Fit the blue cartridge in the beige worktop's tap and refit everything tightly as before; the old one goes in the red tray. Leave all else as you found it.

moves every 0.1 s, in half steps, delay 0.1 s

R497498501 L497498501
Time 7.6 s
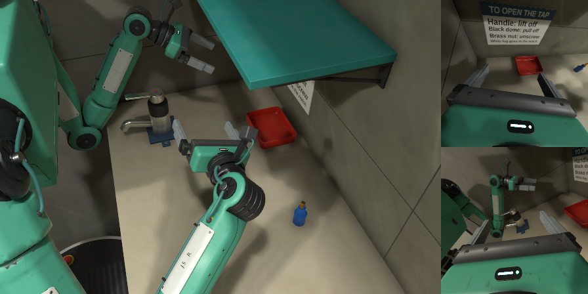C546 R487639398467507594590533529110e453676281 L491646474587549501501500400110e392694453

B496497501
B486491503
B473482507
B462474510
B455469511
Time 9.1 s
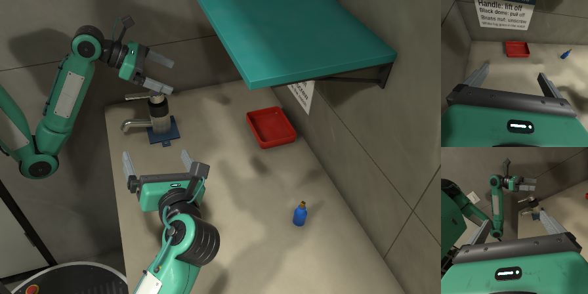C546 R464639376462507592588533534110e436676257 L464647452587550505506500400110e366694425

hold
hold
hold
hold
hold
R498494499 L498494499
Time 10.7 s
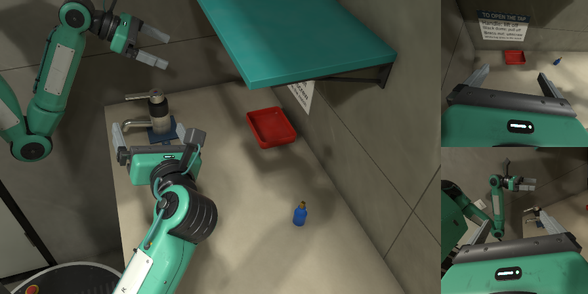C546 R464619375462507592588533534110e437659257 L464626452587549505506500400110e368676426

R498466499e496460500 L498466499e491458496
R497480501e494472500 L497480501e487470495
R496492500
hold
L498498499
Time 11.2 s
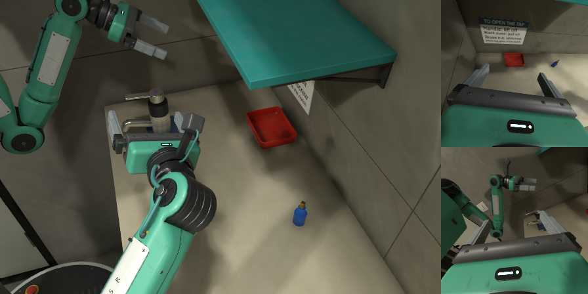C546 R463613375462507592588533534110e436650257 L464621452587549505506500400110e366668425

hold
hold
B500497501
B499490504
B497479508
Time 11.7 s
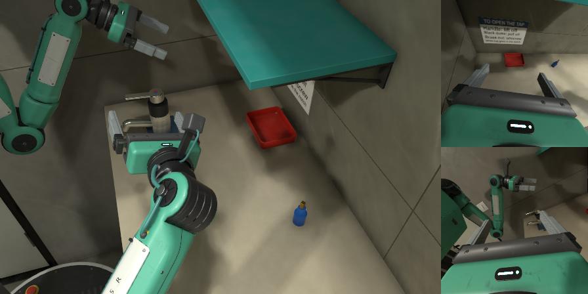C546 R464613375462507592588533534110e436651257 L464621452587549505506500400110e366668425

B496468512
B495457515
B494450518
B493442521
B493438523
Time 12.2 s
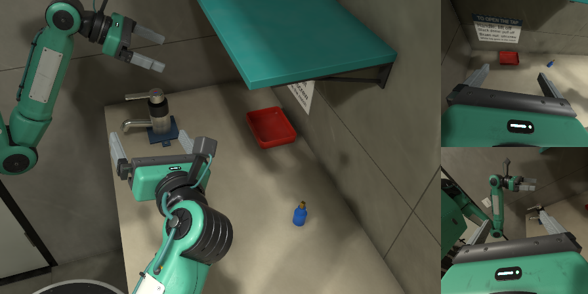C546 R467613360457507590586533539110e444650242 L463621437586549510512500401110e367668407

B493433525
B493432525
B492430525
B492431525
B493436524
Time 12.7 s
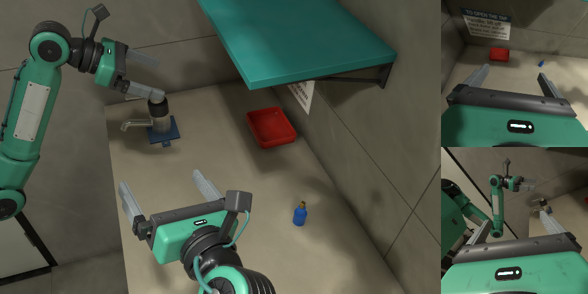C546 R475613335449507586582533546110e463651217 L465621411585549518521500402110e371668374

B493441522
B494447519
B495455516
B496465513
B497474510
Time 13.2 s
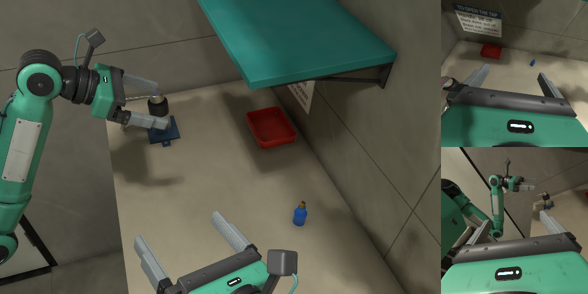C546 R484613316443507582579533552110e481651196 L467620391584549524528500404110e377668346

B498485506
hold
hold
hold
hold
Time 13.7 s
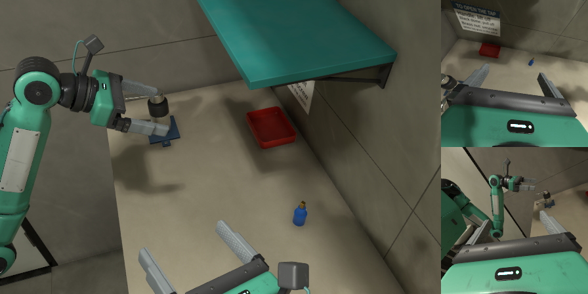C546 R485613313442507581578533553110e485651192 L467621388583549525529500404110e378668339

hold
hold
hold
hold
hold
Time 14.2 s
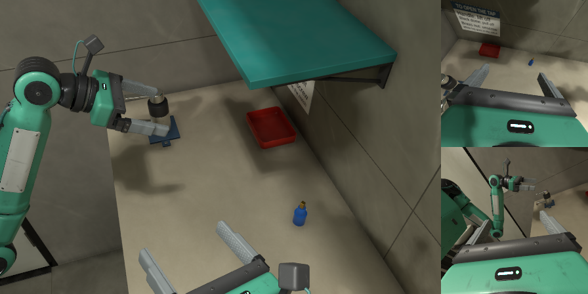C546 R485613313442507581578533553110e485651191 L468620387583549525529500404110e379668339

hold
L498498499504502502500
L498498499508506501500
L499496502514510503500e495498511
L501496503517512505500
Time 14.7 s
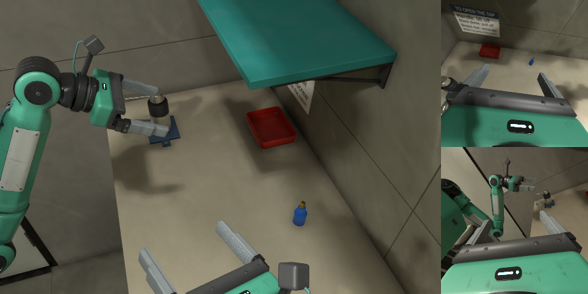C546 R485613313442507581578533553110e485651191 L468620387583549525526504404110e378668340

L501496503524514505500e494498521
L501496503527518507500e489500526
L501496503531522508500e490496530
L502496505537524511500e486494535
L502496505541526510500e484494539
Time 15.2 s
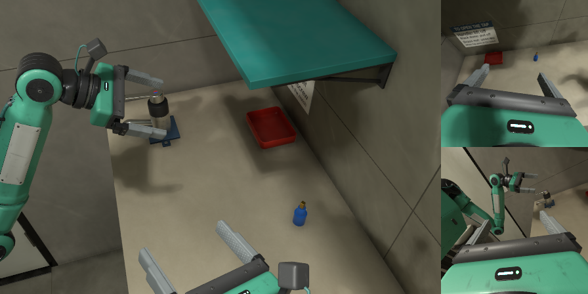C546 R485613313442507581578533553110e485650191 L469620388584549524512525404110e375667346

L503494503545530512500e480492544
L502494505549534513500e479490546
L502496505553536513500e478486549
L500498504555538514500e475486550
L500498506559540515500e474482554
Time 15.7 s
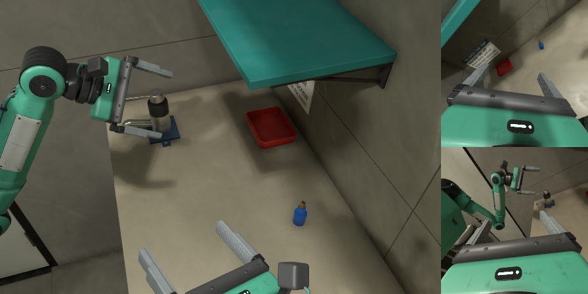C546 R485613313442507581578533553110e485650191 L470619390584550521479566428110e370665357

L501498509560540516500e475478557
L499500508562542517500e472476558
L499500508566546518500e472472558
L496502509566546518500e472468558
L495504511568548519500e469464559
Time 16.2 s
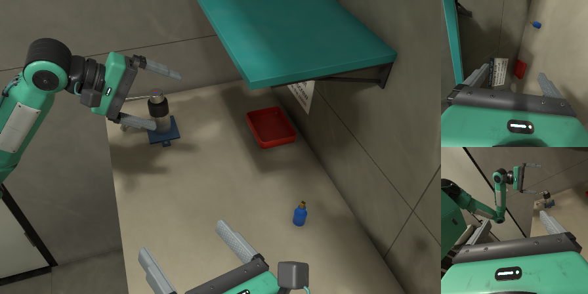C546 R485613313442507581578533553110e485651191 L470619392583552517449585488110e362659372

L493504512568550519500e468462558
L492504514570550520500e468458558
L490504513569552522500e468454558
L489504515567552521500e469452554
L486506518565552520500e468450552
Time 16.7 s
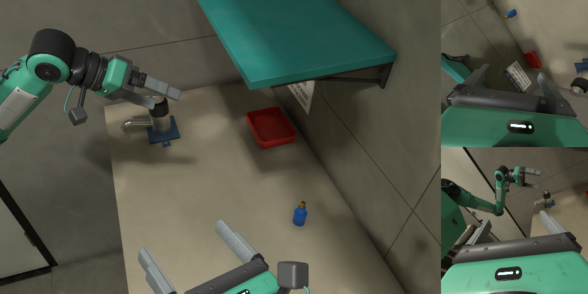C546 R485613313442507581578533553110e485650191 L469621396580558515447558561110e353649387

L485506520565552520500e469450550
L484504519565552520500e470446548
L483506521563552521500e468444545
L480506522561552521500e470444542
L479504524558552522500e471442540
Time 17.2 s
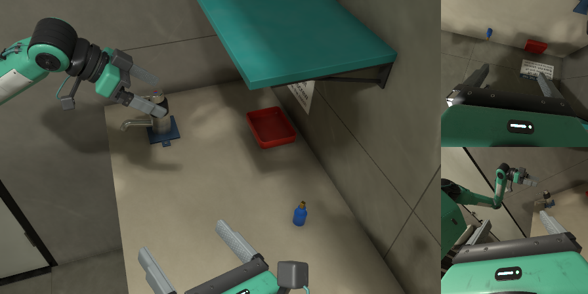C546 R485613313442507581578533553110e485650191 L465623402575565514480502598110e344635400

L479502524554550520500e473442534
L477502525553548519500e473442530
L478502523551548519500e473444528
L477500525548546520500e479444526
L477498525544544518500e480446522
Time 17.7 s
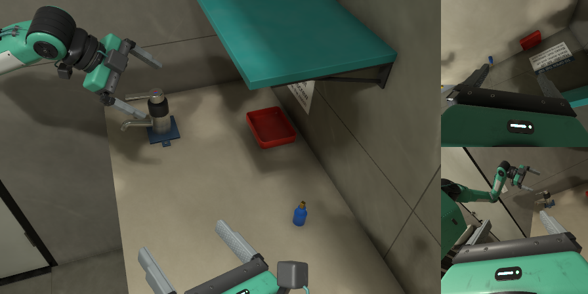C546 R485613313442507581578533553110e485651191 L459624409569571515528456585110e336619409

L478498523540540519500e479450520
L476498522538538518500e481452516
L478496521534536516500e481452514
L479496520531534515500e483458510
L480496518529532514500e485460509
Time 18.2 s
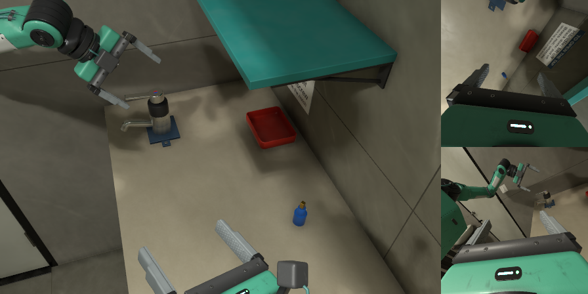C546 R485613313442507581578533553110e485651191 L454624415562576517561439550110e330605413

L481496516525528512500e486466507
L483494515521524511500
L486494514518522509500
L487496512516518509500
L488496508514514508500
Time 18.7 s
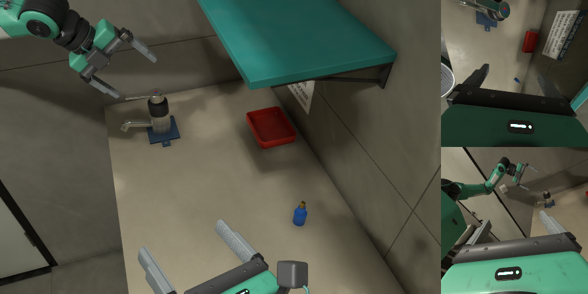C546 R485613313442507581578533553110e485651191 L450624420558579519576439521110e326595415

L491496505511512505500
L493496501507508503500
L496498500504504502500
hold
hold
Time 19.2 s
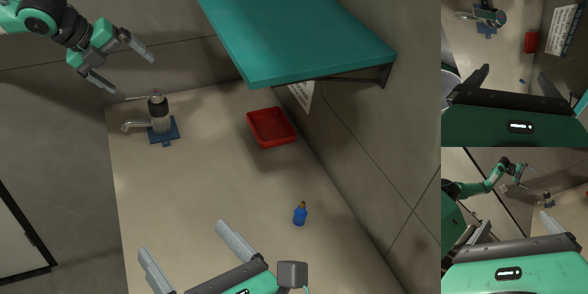C546 R485613313442507581578533553110e485651191 L448623421557580520580440511110e324591415

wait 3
L498496495
L496496494
L498496495
hold
hold
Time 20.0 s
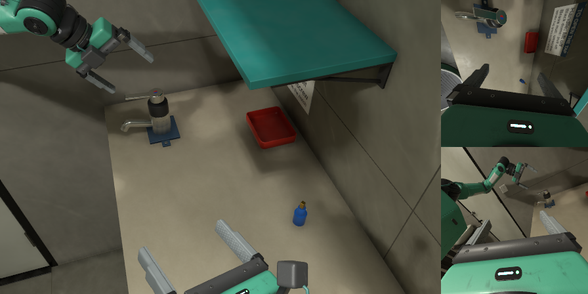C546 R485613313442507581578533553110e485651191 L448623421557580520580440511110e324591415

hold
L498498499502502501500
L500502500504504502500
L504506502507510505500e507500505
L505510504510516506500
L506514511514520508500e512494507
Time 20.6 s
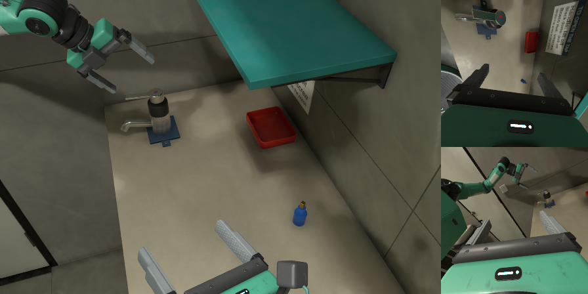C546 R485613313442507581578533553110e485651191 L448624421556580520581441506110e325591416

L507520514516524509500e514492508
L508522518520528510500e516488509
L507526520523532514500e513488510
L505528526526534515500e520488510
L501530530526536515500e516486509
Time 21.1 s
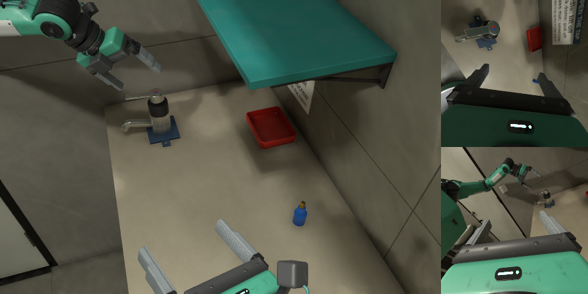C546 R485613313442507581578533553110e485650191 L450630426554582520584450478110e328588418

L498530532525536517500e511482509
L494530536527536518500e511478509
L491528537527534518500e510480508
L487526538525534517500e508484506
L485524537524532516500e507484505
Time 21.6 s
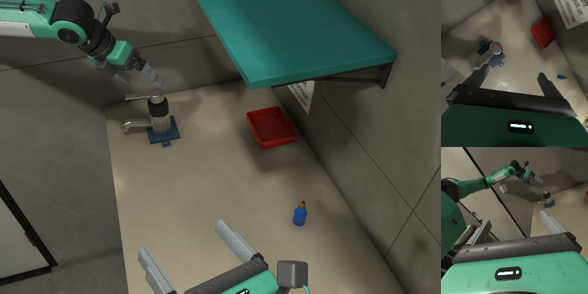C546 R485613313442507581578533553110e485651191 L450638435548585523578470445110e331583420

L483520536520528515500e505482504
L483516532518524514500e505484504
L485514526514520512500e507492503
L487510521511516509500e506494502
L490506513508510507500e506498502
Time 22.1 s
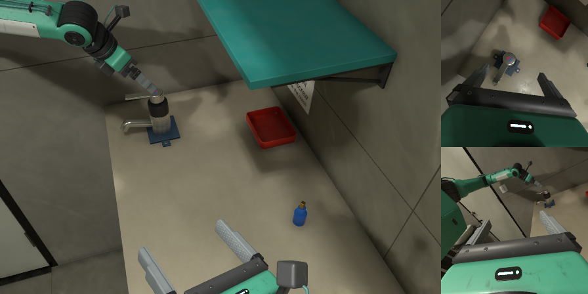C546 R485613313442507581578533553110e485651191 L446644445543586527563493423110e332579421

L493502508505506504500e504498502
hold
hold
hold
L501500498502498501460
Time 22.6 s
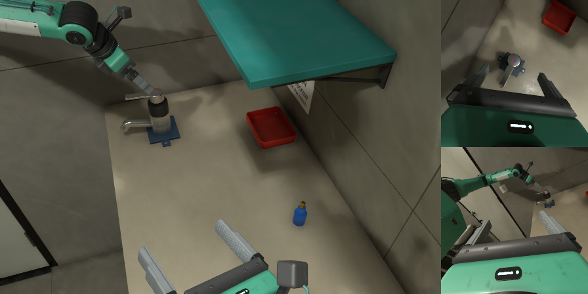C546 R485613313442507581578533553110e485650191 L444646448541587528557499418110e332578421

L507514503502500501460
L514532508500500500469
L523548514500500500500
L525556517
L524552516
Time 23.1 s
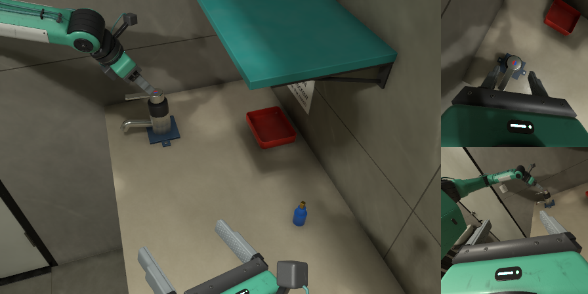C546 R485613313442507581578533553110e485650191 L447651449541587529558500418064e336581422

L519540512
L514528508
L511518505
L504510502
hold
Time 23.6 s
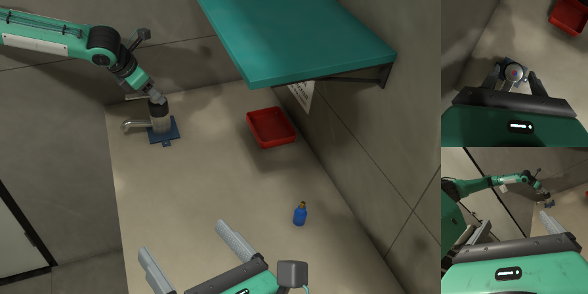C546 R485613313442507581578533553110e485650191 L452663454541587529558500418064e342586423

hold
L500496496502500501460
L499496497502500501460
L501498498500500500460
L499498497500500500490
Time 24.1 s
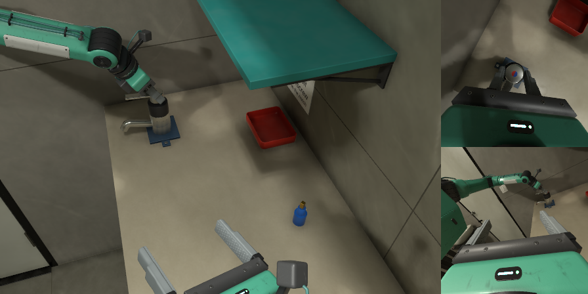C546 R485613313442507581578533553110e485650191 L452663454540587529558501418043e343586423

L499498497501500498490
L499498497500500500490
hold
hold
hold
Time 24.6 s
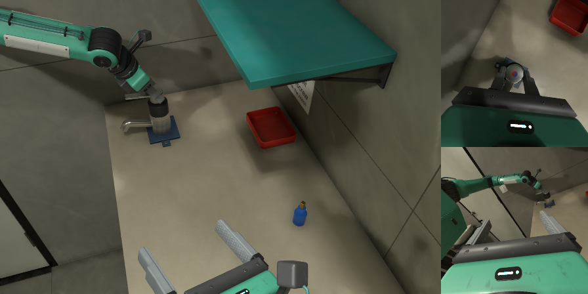C546 R485613313442507581578533553110e485650191 L452663454540587529558501418039e343586423

hold
L499488497
L499476497
L499462497
L502452496
L503452486
L509460473
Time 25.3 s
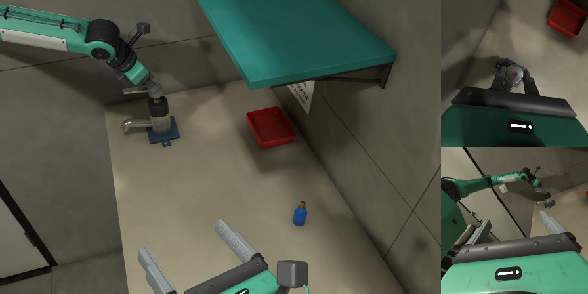C546 R485613313442507581578533553110e485650191 L452657454540587529558501418039e342584423

L516476457500502500500
L522488442
L525502428501504498500
L527512418e528512505
L530522411500504500500
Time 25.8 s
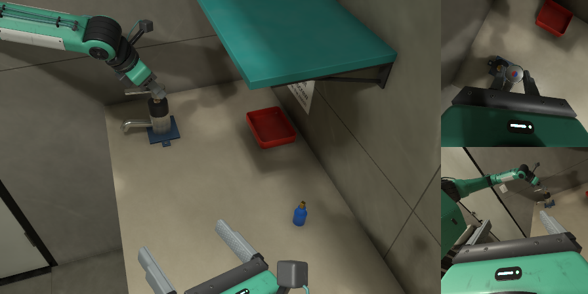C546 R485613313442507581578533553110e485650191 L457652442541587529557500417039e343584424

L532528407500506500500
L533536403
L532536405500504500500
L532538407500504500500
L531540409500506500500
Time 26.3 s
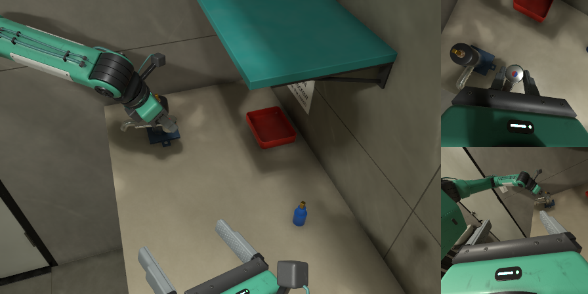C546 R485613313442507581578533553110e485651191 L466661418542587527553500415039e354592425

L531544409500506500500
L531546409500504500500
L531548409500504500500
L529548413500504500500
L527550418500504500500
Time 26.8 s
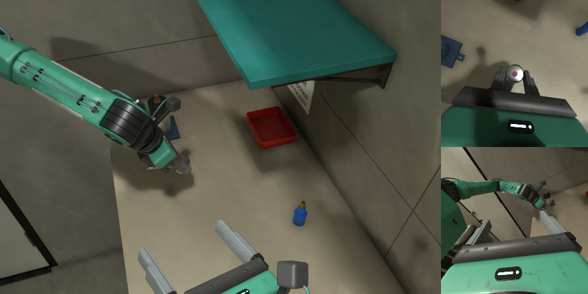C546 R485613313442507581578533553110e485651191 L474673395543587525550501413039e370604422

L524550426501504498500
L521546437501504498500
L517544447500504500500e541532478
L512540460
L507536473
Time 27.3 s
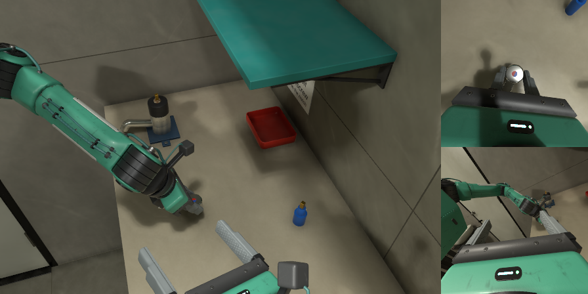C546 R485613313442507581578533553110e485651191 L481686377544587524547501412039e382616415

L501528487
L498520495
L498512499
L498508499
L498506499
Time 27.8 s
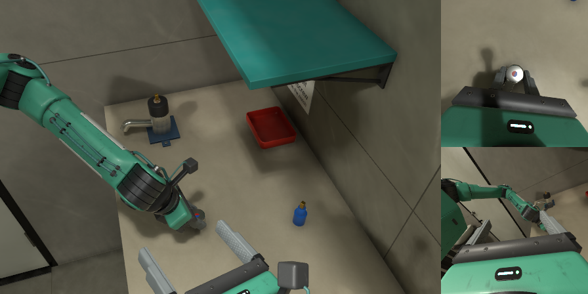C546 R485613313442507581578533553110e485651191 L482693373544587524546501411039e385620412

hold
hold
L498506499500500500525
hold
hold
